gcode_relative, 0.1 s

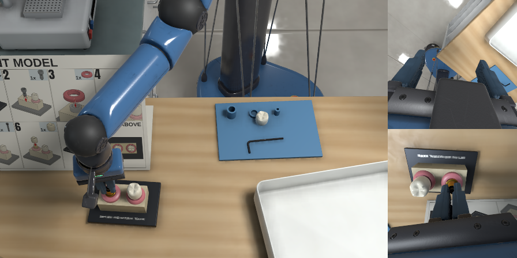R 311 -747 104, 0 0 -100, -42 -91 0, 9. L 638 -2 267, 0 0 -100, 0 -100 0, 94. Base. Camera 758 -808 1039, -42 28 -86, 56 83 -1

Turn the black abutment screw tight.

T1 G91 G1 X0.0 Y0.0 Z0.0 A0.0 B-0.1 C-10.2 S18.6
